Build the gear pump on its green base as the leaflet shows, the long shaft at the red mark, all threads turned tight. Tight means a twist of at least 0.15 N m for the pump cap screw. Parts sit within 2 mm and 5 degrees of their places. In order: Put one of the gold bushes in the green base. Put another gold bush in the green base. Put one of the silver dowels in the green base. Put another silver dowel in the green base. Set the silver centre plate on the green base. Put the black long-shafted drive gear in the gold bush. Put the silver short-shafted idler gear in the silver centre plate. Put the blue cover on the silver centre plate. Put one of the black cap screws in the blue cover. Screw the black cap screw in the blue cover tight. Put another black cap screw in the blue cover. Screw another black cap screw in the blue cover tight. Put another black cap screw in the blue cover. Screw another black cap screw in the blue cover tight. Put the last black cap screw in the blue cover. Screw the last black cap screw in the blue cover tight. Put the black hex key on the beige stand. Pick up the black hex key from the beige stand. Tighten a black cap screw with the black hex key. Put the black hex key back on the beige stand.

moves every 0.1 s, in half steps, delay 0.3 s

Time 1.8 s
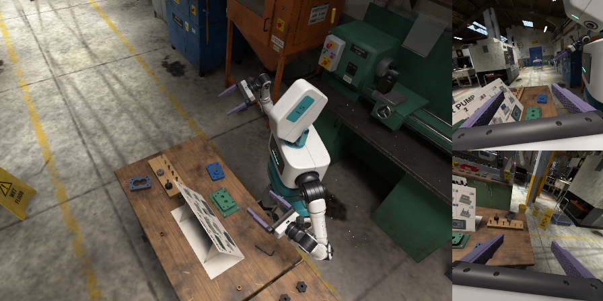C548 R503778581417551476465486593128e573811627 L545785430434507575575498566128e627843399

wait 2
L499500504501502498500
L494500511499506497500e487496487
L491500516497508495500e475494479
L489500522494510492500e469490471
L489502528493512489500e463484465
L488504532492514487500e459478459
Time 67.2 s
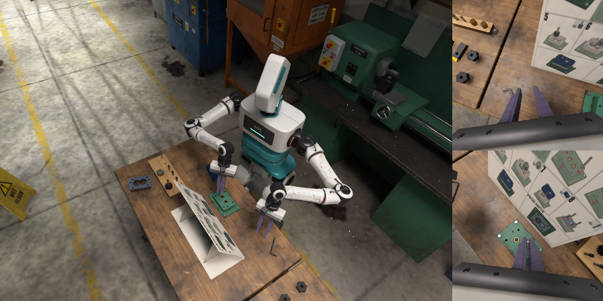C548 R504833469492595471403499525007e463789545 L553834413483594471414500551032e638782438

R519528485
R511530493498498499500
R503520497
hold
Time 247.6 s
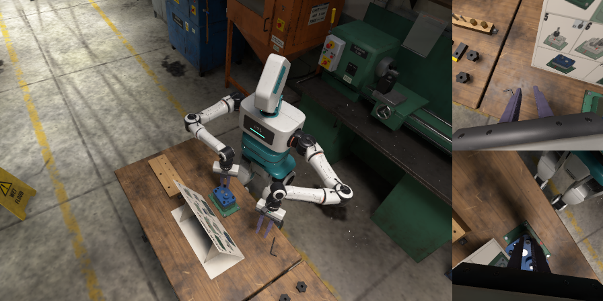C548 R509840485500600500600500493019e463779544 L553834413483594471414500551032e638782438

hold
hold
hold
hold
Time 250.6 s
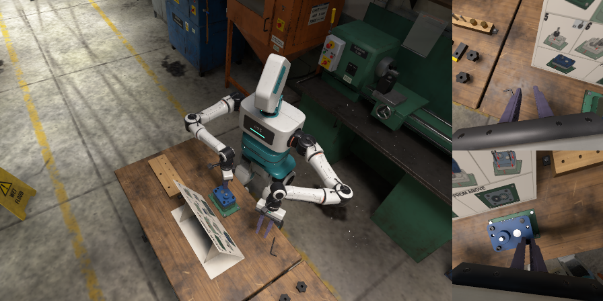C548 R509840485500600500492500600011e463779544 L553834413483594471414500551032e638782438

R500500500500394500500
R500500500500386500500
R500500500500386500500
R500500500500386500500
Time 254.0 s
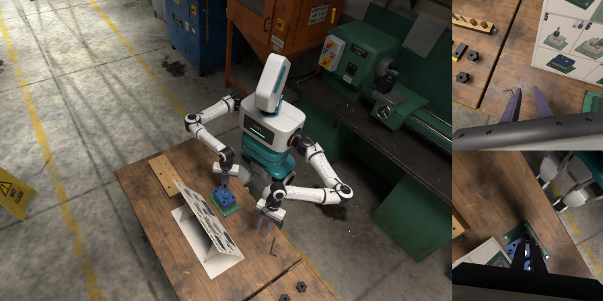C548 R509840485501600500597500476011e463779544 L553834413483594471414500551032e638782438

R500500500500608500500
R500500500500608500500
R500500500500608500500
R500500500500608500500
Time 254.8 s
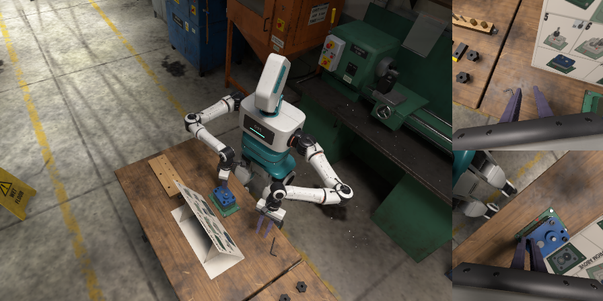C548 R509840485500600500467500406011e463779544 L553834413483594471414500551032e638782438

R500500500501608498500
R500500500500608500500
R500500500500608500500
R500500500500608500500
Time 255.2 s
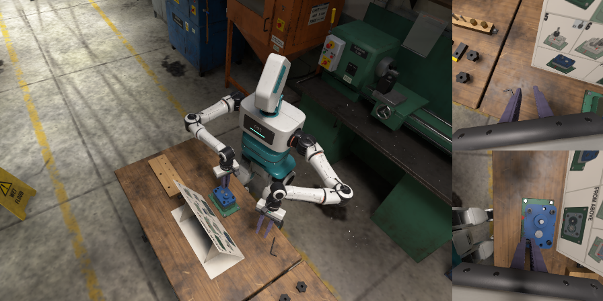C548 R509840485501600500408501462011e463779544 L553834413483594471414500551032e638782438

R500500500500608500500
R500500500500608500500
R500500500500608500500
R500500500502602501500
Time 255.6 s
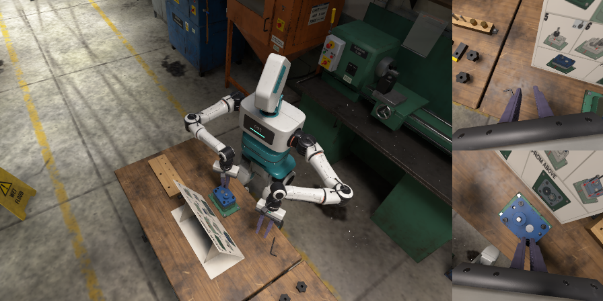C548 R509840485500600500410501543011e463779544 L553834413483594471414500551032e638782438

R500500500502562501500
R500500500500520500500
hold
hold
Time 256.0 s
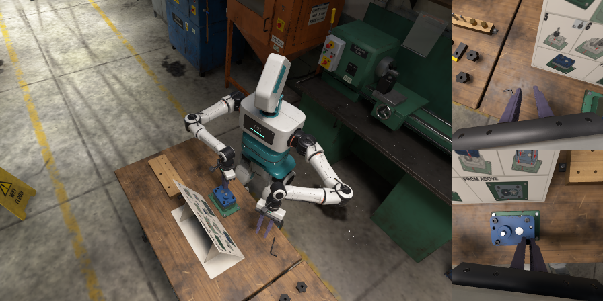C548 R509840485500600500465500593011e463779544 L553834413483594471414500551032e638782438

R500500500500500500509
hold
hold
hold
hold
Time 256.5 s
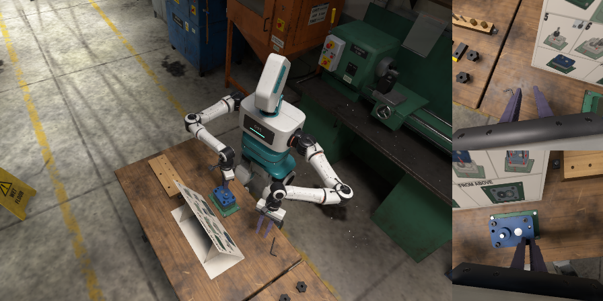C548 R509840485500600500468500595011e463779544 L553834413483594471414500551032e638782438

hold
R496474501 L505504497501522492494
R487448506500504500500 L509510497504548482500
R458448520497516503500 L514514496506570475500
R425460537496528507500 L516518495509588473500
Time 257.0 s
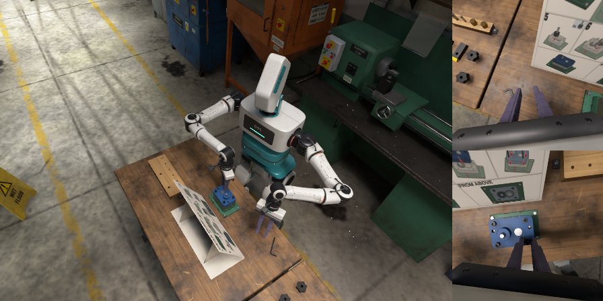C548 R509840485500600500468500595020e463779544 L553834413483594471415501553032e638782438

R405468545494534506500 L517518493511596474500
R400472548494536506500 L517518493512598477500
R398476549493536508500 L517518493513598481500
R395478550491536508500e469484589 L520518492515598486500
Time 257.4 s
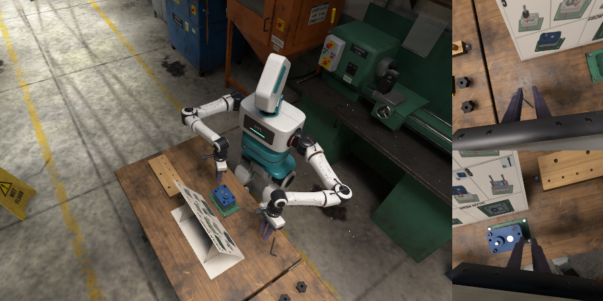C548 R497829491497600497483502598020e458774551 L556837412488598485460509591026e637782438

R395478550492538506500 L519516494518600491500
R395478550492538506500 L519514494521600494500
R395480550490538505500 L518516491521600499500
R395480550490536505500 L517518493522600503500
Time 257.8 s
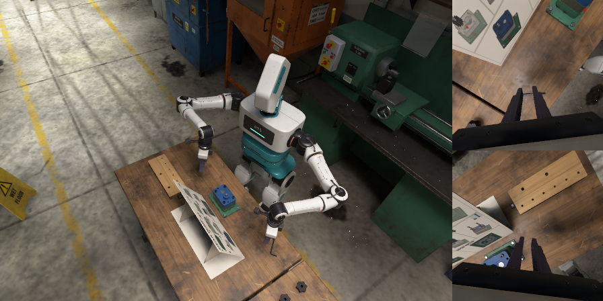C548 R474823502490599492511509599020e449771571 L561841410497600502534499594026e633783436

R393480549489536507500 L519518494525598508500e468502494
R395478550487538506500 L519522494528596511500e464502495
R402480548488536505500 L518526491527590515500
R410482542489530503500 L515530492526582517500
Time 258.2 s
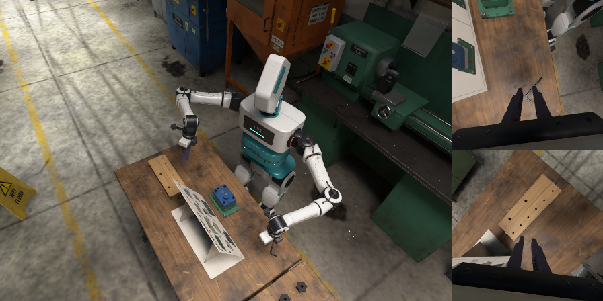C548 R450819513484598488538518591020e446771591 L564845409505598520590487542026e626785435

R433488531491522501500 L512532495519560513500
R458492520495514503500 L507532498510536508500
R480494510497508503500 L503520499505516504500
L501506498
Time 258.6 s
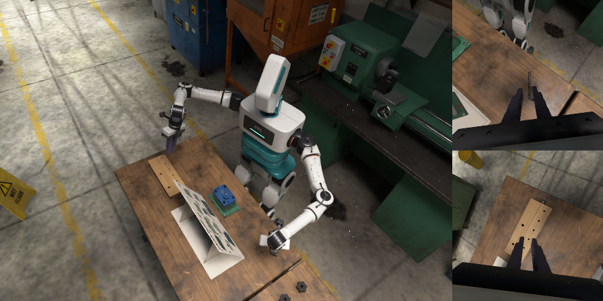C548 R430815523478596484559527576020e447772605 L568851407511593535597497477026e617787434

R500500500
hold
hold
hold
L501514498
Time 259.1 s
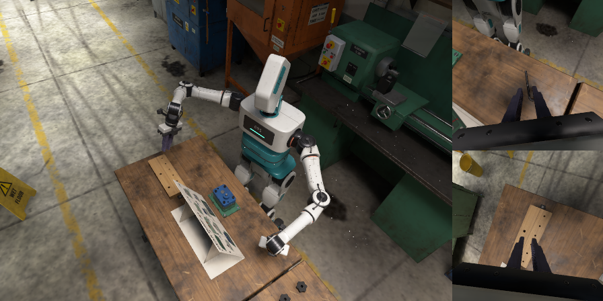C548 R426814525476595483563529572020e447772608 L569854407513592537594500467026e614789434

L502526494
L501526496
L501518498
L500510500
hold
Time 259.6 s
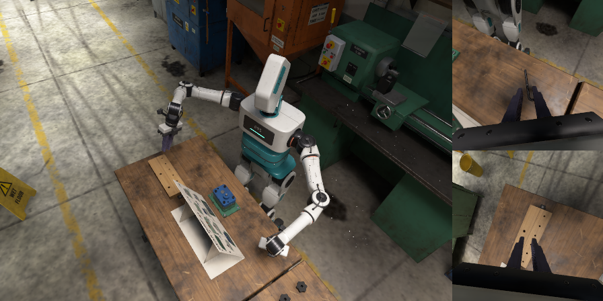C548 R426814525476595483563529572020e447772608 L569857406513592537594500467026e614790434

hold
L500500500499500502474
hold
hold
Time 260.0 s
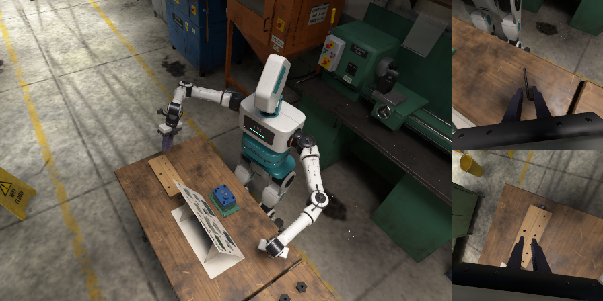C548 R426814525476595483563529572020e447772608 L569860406513592537594500467026e613791434

hold
hold
hold
hold
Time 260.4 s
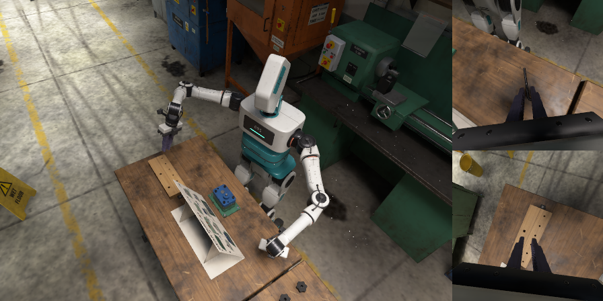C548 R426814525476595483563529572020e447772608 L569860406512592537594501467007e614791434

hold
L495472503498500499500
L489444507497500503500
L472426520493504508500
L451424535491506516500
L432432547487508521500
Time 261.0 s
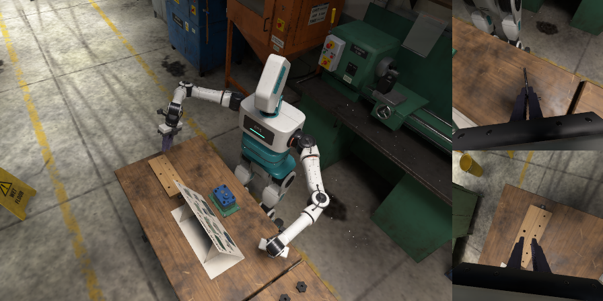C548 R426814525476595483563529572020e447772608 L569857406513592536594500467006e614790434

L419442556484510524500
L411452561481510527500
L406458564480510529500
L405462566478512529500
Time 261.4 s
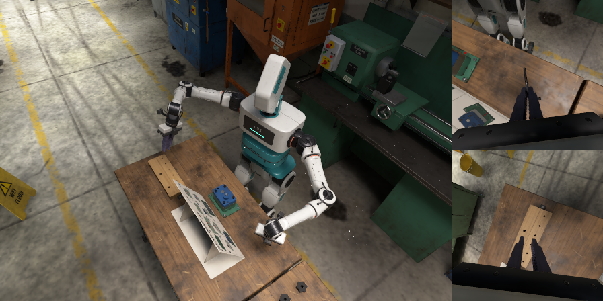C548 R426814525476595483563529572020e447772608 L558841413503596528592508463006e620785434

L403464565478512529500
L403464565477512526500e470488496
L403464565475512525500
L403466565474512527500
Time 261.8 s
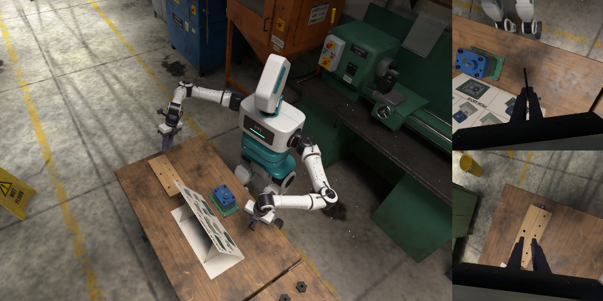C548 R426814525476596483563529572020e447772608 L538831427485598511586519453006e620784434

L403466565474512527500
L405466566473512525500
L404468568471512524500
L404468568469510524500
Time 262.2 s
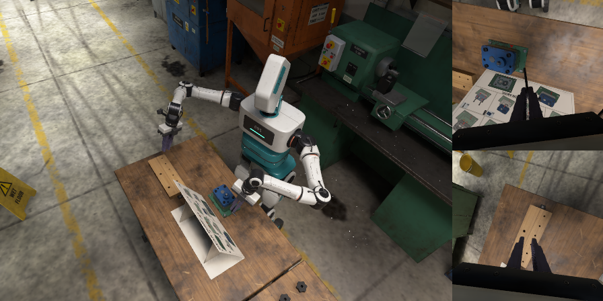C548 R426814525476595483563529572020e447772608 L516824442466594495577525441006e610781433

L404468568469510524500
L404470568469510524500
L406472568469510524500
L406472568467508523500
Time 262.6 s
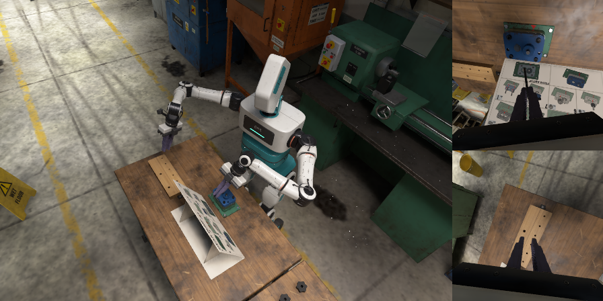C548 R426814525476595483563529572020e447772608 L495816457448583478567523429006e592779435

L404476568466506520500
L406492568466506520500
L411512566468506521500
L426548554474506517500
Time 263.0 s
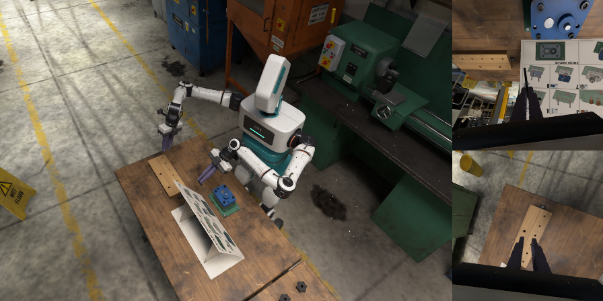C548 R426814525476595483563529572020e447772608 L473810473433565464558515420006e571775444

L443580540479504512500e447508560
L465596524487502508500e461500550
L482596509492500504500
L494578500e487526519
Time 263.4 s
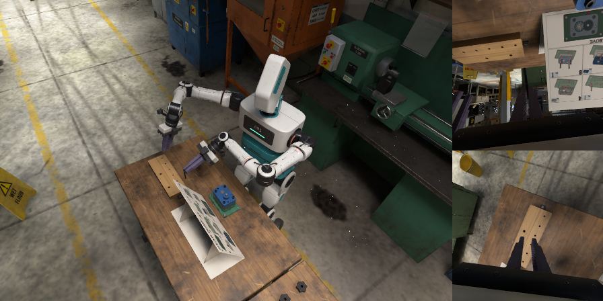C548 R426814525476595483563529572020e447772608 L454813488424545454553503415006e552777460

L499550497e489504515
R500500500 L501524498e496494507
hold
hold
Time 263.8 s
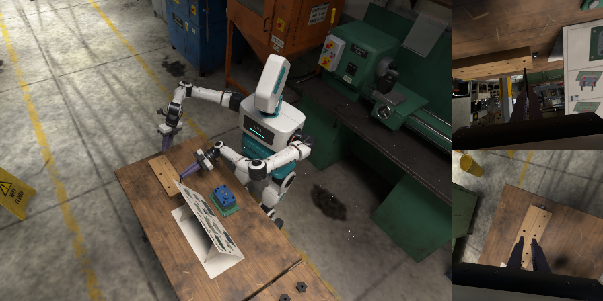C548 R426814525476595483563529572020e447773608 L449832491421538452552500415006e545780469

L501500498
hold
hold
L500502500
L499506497
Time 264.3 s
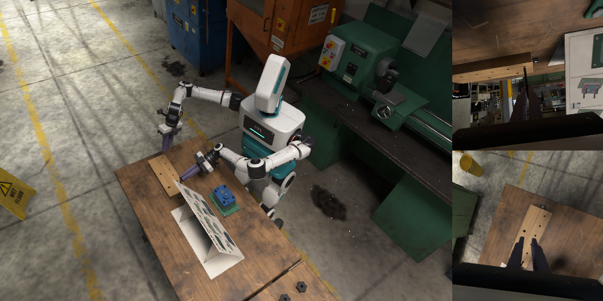C548 R426814525476595483563529572020e447772608 L449835491422539452552500415006e545779470

L499510497
L498512499
L500512500
L502512501
L500512500
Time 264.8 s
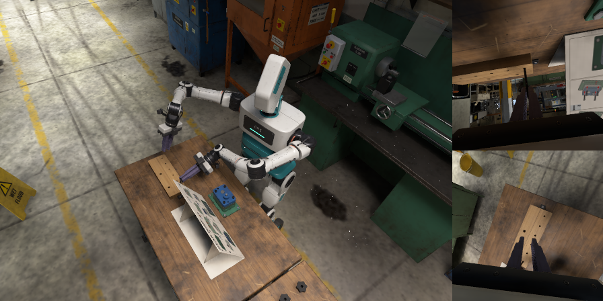C548 R426814525476595483563529572020e447772608 L448837491422539452553500415006e544780470

L500510500
L500510500
L500510500
L500510500
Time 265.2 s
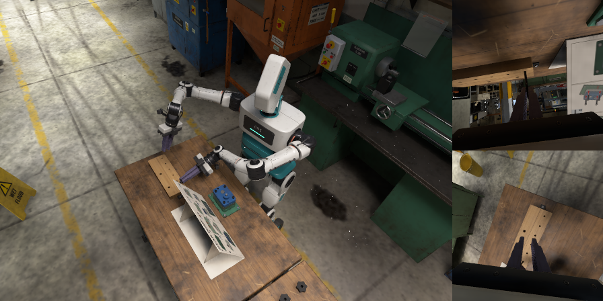C548 R426814525476595483563529572020e447772608 L448840491422539452553500415006e544782470

L500510500
L499508502
hold
hold
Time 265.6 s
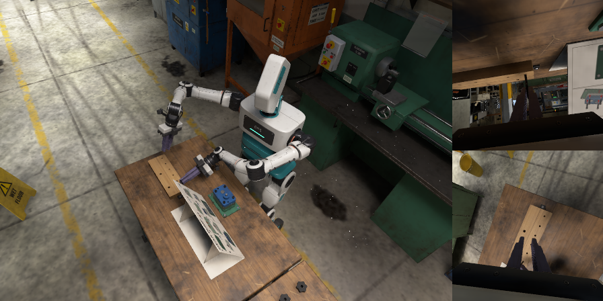C548 R426814525476595483563529572020e447772608 L448842491422539452553500415006e544783471

hold
L500500500500500500520
hold
hold
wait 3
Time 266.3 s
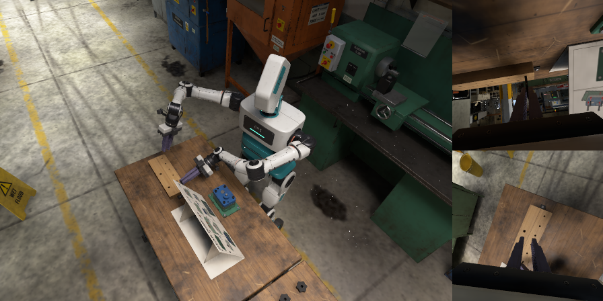C548 R426814525476595483563529572020e447772608 L448843491422539452552500415006e544784471

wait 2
R514510477504504495510 L518478508
R530524453506510489500 L540456513506498502500
R546534429509516486500e495502465 L561452493527486509500e526464460
R555542415511520485500e499496392 L579456469548474515500e541448444
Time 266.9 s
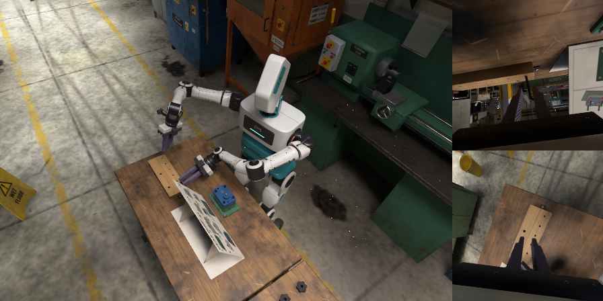C548 R426814525476595483563529572020e447772608 L448843491422539452552500415026e544784471

R559544408516522484500 L590464449563464520500e561462427
R561546408514522483500 L593474434575454522500e583496413
R551542422511520485500 L592482425579448523500
R542538436508516488500 L591484422576442525500
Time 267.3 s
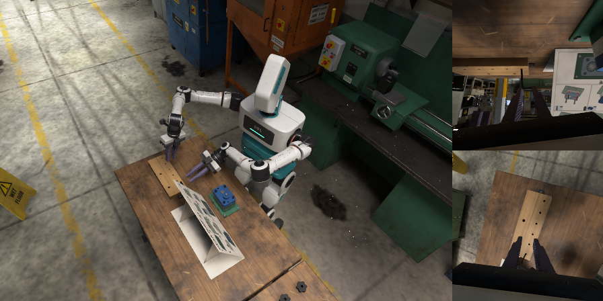C548 R435821511484598491573518566030e446772590 L461833490424543452560519422026e550775463

R530532453504510493500 L591488420574438524500
R518524470503506497500 L592490418573434522500
R509514486 L592490418571430521500
L592490418567428522500
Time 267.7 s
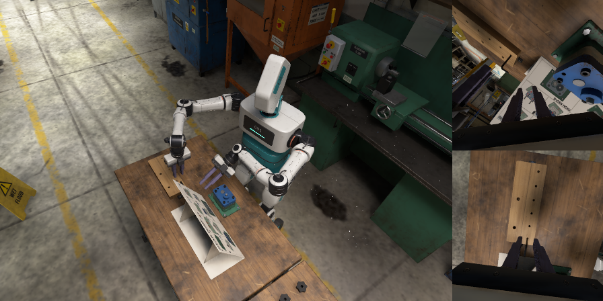C548 R446830493496600503583502555030e451774566 L482828474432558454572564473026e570778444

L592490418563424520500
R500498500500500500500 L591490420559422519500
L591490420555420518500e594500495
L591488420552418515500
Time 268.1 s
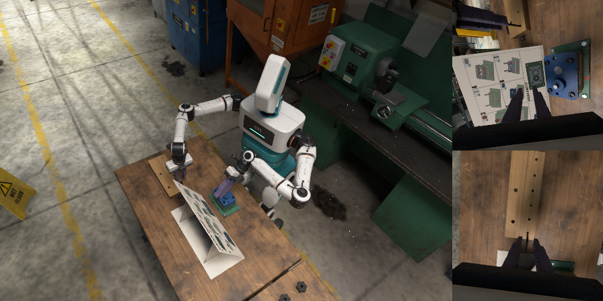C548 R449834489497600505585500553030e453776561 L502825457444572458555570546026e595785435

L591490422548414514500
L591494422544412514500
L591500420540412513500
R500500500 L591508422536412512500
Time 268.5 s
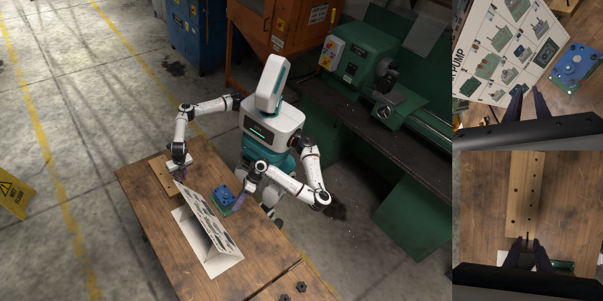C548 R449834489497600505585500553030e453775561 L522823439458583462502542591026e616786433

L582528430529418507500
L567546442523430506500
L541548465513456504500
L518540485504480501500
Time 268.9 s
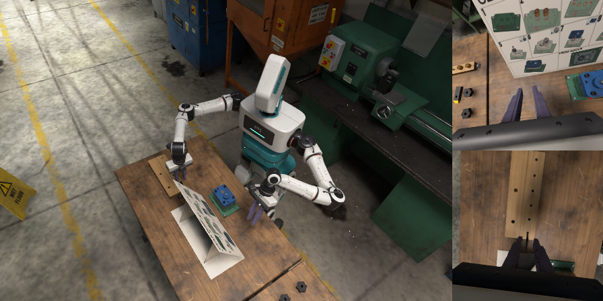C548 R449834489497600504585500553030e453775561 L543823421474591467438510578026e631786436

L506522496
hold
hold
R501520498
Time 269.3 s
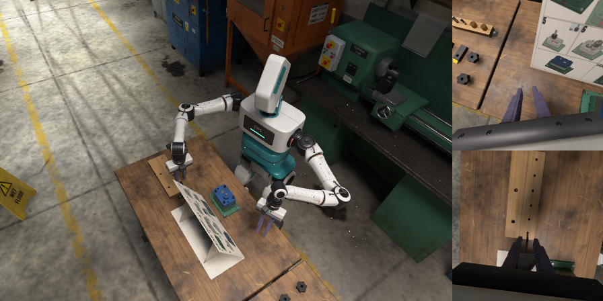C548 R449834489497600505585500553030e453775561 L553832413482594471414499551026e637788438

R499540497503500499500 L498500499
R500544500
R500536500
R499520502
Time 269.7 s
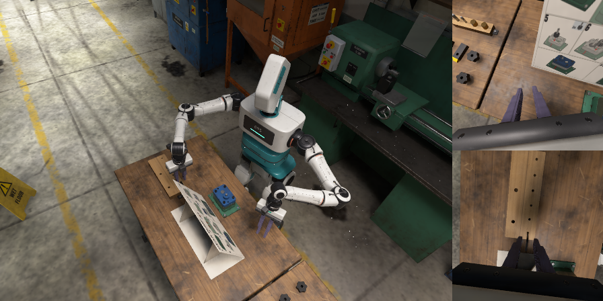C548 R449835489497600504585500553030e453776561 L553833413482594470414500551026e638788438

R499506502
hold
hold
R500500500500500500470
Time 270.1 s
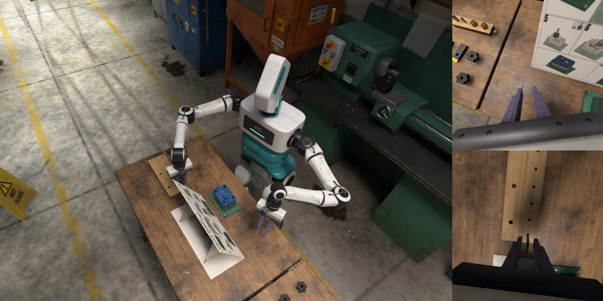C548 R449843489498600506585499553030e453780560 L553833413482594470414500551026e637788438

hold
hold
hold
hold
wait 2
